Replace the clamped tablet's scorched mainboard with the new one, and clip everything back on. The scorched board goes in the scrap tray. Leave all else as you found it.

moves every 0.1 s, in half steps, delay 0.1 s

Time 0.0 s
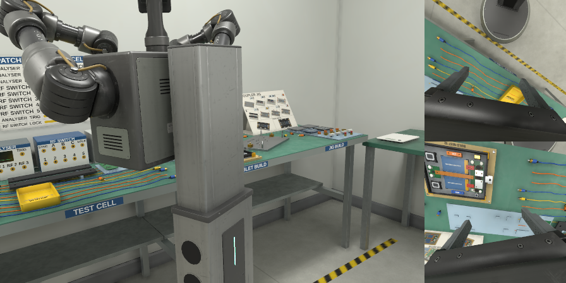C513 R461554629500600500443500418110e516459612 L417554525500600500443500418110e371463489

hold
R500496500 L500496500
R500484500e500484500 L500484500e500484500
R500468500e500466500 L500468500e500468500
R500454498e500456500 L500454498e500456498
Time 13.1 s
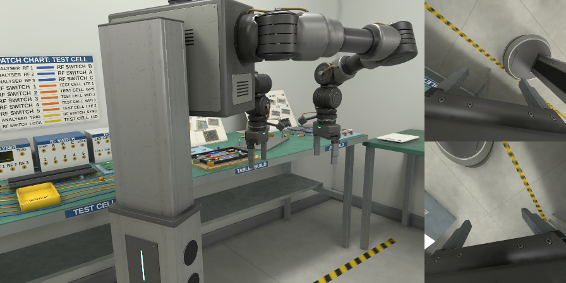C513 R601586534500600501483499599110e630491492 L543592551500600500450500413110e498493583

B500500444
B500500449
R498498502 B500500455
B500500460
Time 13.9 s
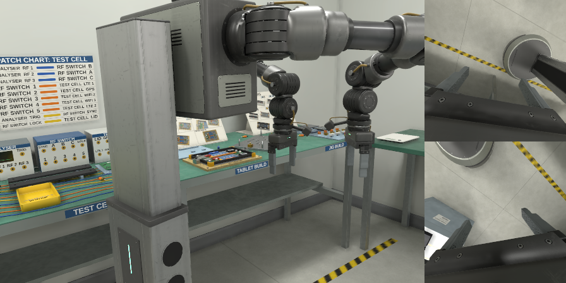C513 R612586501500600501509499600110e629491449 L561592531500600500429500429110e527493573

L498500502 B500500490
hold
B505500499
B513500500
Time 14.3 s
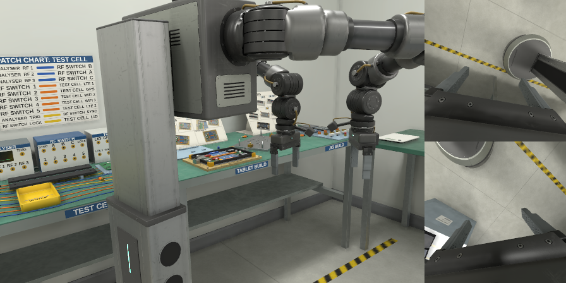C513 R613586497500600501512499599110e628491444 L562592529500600500427500431110e530493571

B522500500
B531500501
B539500501
B547500500
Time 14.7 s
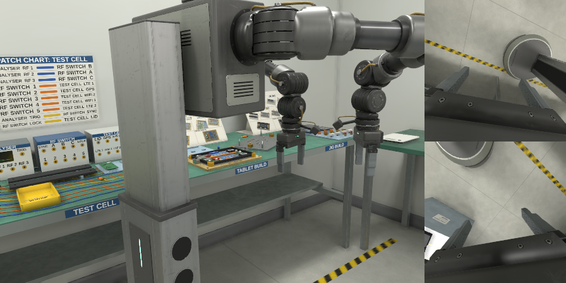C513 R621585504500600501512499599110e635491450 L570592536500600500428500431110e537493577

B554500500
B560500500
B564500500
R502502504 B567500499
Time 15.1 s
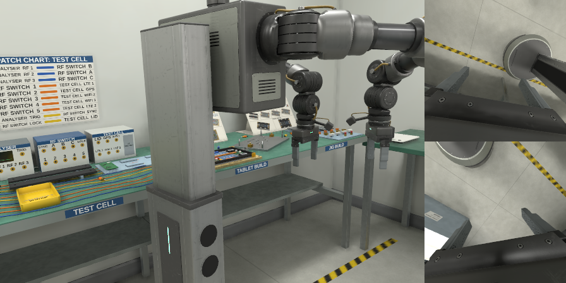C513 R638585521500600501512499599110e651491466 L587592552500600500427500431110e553493593

R500500502 L500500502 B569500499
B571500500
B570500500
B568500500
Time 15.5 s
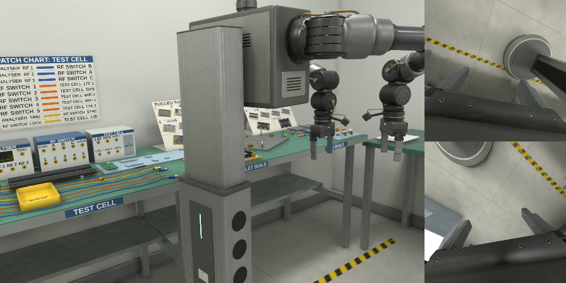C513 R660586542500600500512500599110e673491486 L610592573500600500427500431110e575493613

B565500499
B560500499
B556500500
B549500500
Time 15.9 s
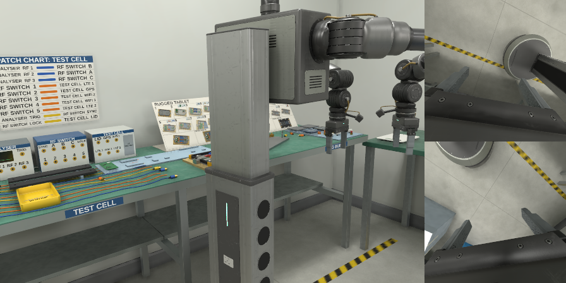C513 R681586560500600500512500599110e693491505 L630592592500600500427500431110e596493633

B542500500
B534500500
B525500500
B516500500
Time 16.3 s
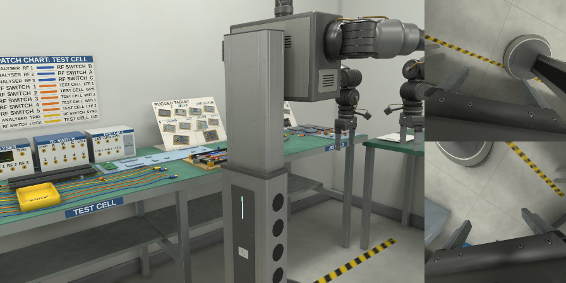C513 R693586572500600500512500599110e707491518 L642592604500600500427500431110e609493645

hold
B501500503
B500500509
B500500518
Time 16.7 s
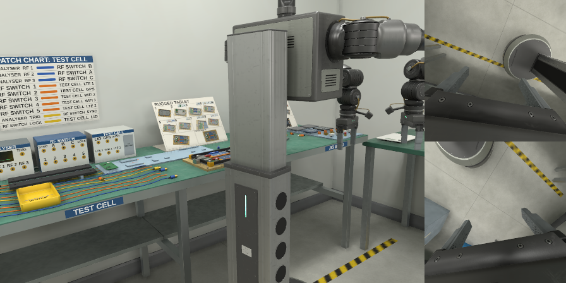C513 R695586574500600500511500599110e710491521 L644592606500600500428500431110e612493648

B500500526
R500502506498498500500 B500500534
B500500540
R498498500500500500500 B500500547
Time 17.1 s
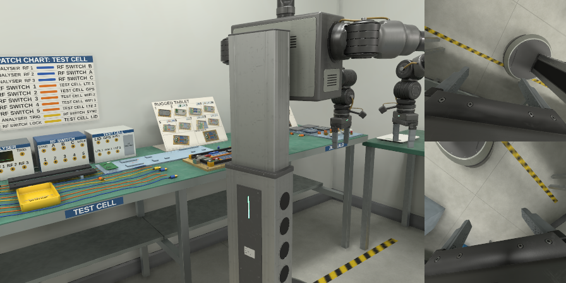C513 R692586586500600500502500600110e712491533 L639592613500600500434500425110e605493652

L496498500 B500500553
R498498502 B500500559
L500500502 B500500564
B500500569
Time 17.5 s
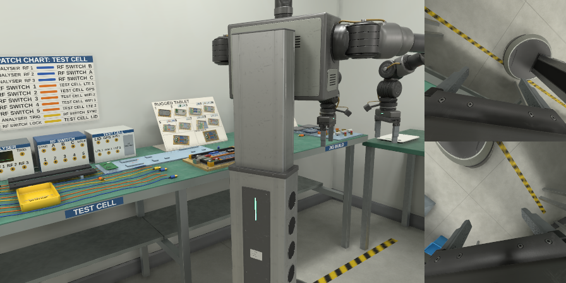C513 R684586608500600500486500599110e712491557 L627592625500600500447500415110e588493658

L498500501 B500500572
B500500578
B499500580
B499500581
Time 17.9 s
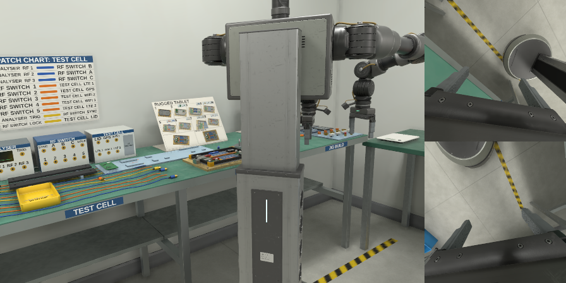C513 R668586634500600500464500593110e707491590 L608592639500600500467500406110e563493662

B500500584
B501500585
B500500584
B500500583
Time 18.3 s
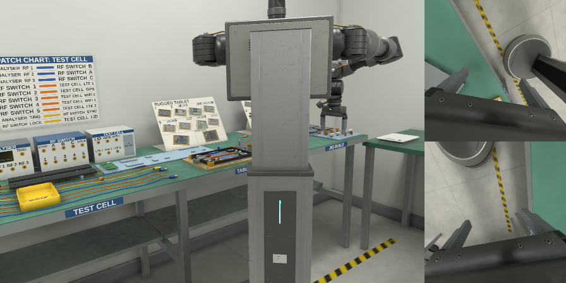C513 R643586659500600500442500581110e692491626 L584592648500600500492500400110e535493660

B500500583
B500500580
B500500577
R500500500 B500500573
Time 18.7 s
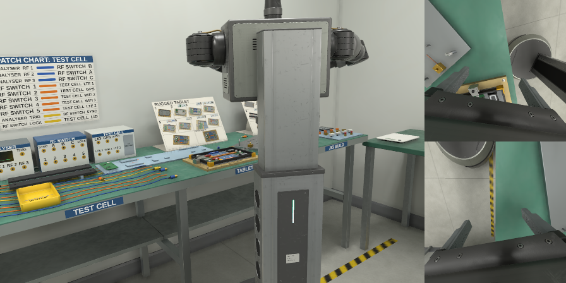C513 R613586676500600500424500565110e669491656 L559592651500600500516500401110e509493651

B500500568
B500500564
B500500559
B500500553
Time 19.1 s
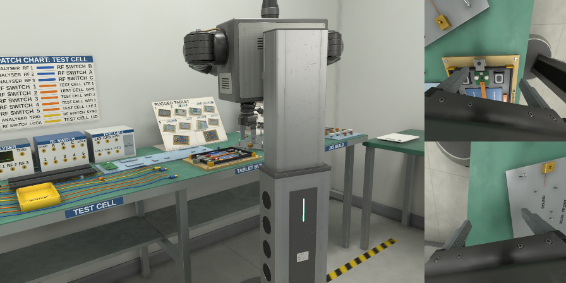C513 R586586685500600500412500548110e644491677 L538592649500600500536500407110e488493638

R502500499 B500500547
B500500541
B500500533
B500500525
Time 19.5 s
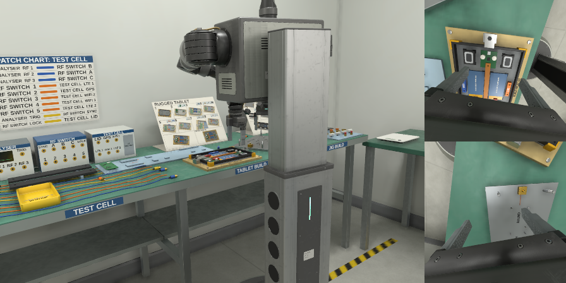C513 R568586687500600500407500536110e624491688 L525592646500600500548500412110e476493627

R502498499 L502500501 B500500518
R504500499 B500500510
hold
R502500499
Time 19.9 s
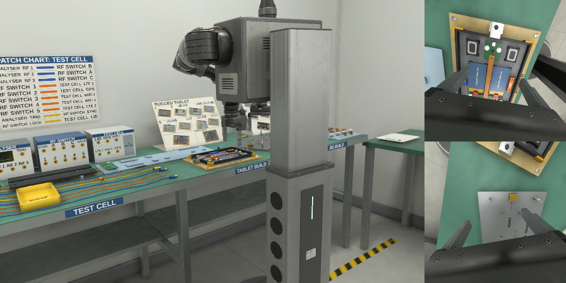C513 R562586687500600500405500531110e616491691 L520592644500600500552500415110e472493622

hold
hold
hold
E505501
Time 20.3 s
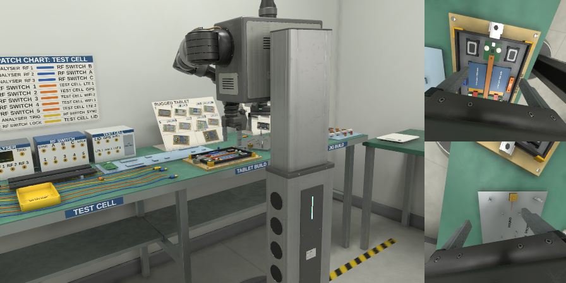C513 R562586687500600500405500531110e617491691 L520592644500600500552500415110e472493622

E525505
E557511
E591518
E616522
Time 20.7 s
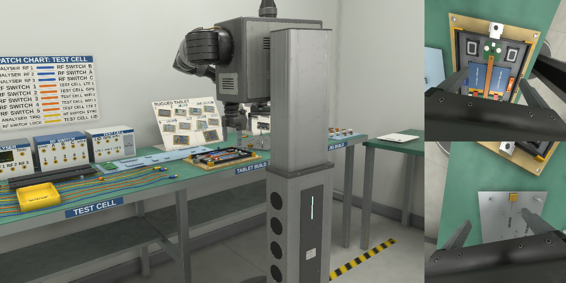C513 R562586687500600500405500532110e617491691 L521592644500600500552500415110e472493622

E627524
E619523
E597519
E561512
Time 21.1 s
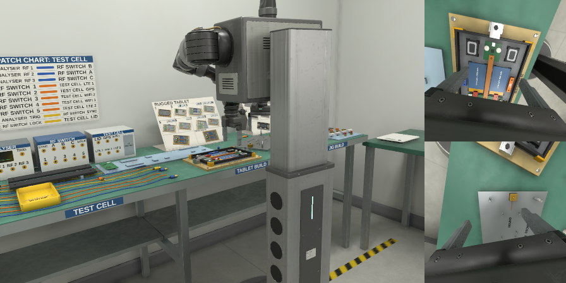C513 R562586687500600500405500532110e617491691 L520592644500600500552500415110e472493622

hold
hold
hold
hold
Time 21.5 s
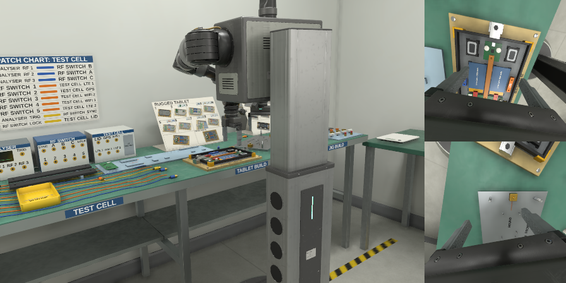C513 R562586687500600500405500532110e617491691 L520592644500600500552500415110e472493622

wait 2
L484506495500498500460
L465514488500496500460
L448530482500494500460
L441542481500494500460
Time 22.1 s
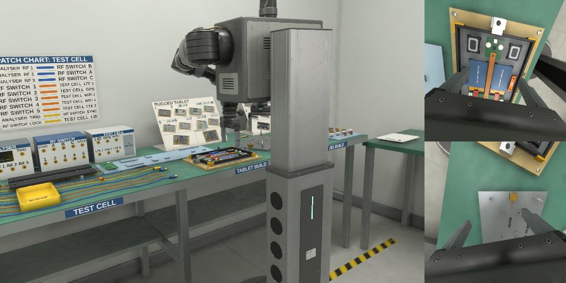C513 R562586687500600500405500532110e617491691 L517593643500600500553500415098e469494621

L461542488500494500460
L484536495500496500460
L498522499500498500468
hold
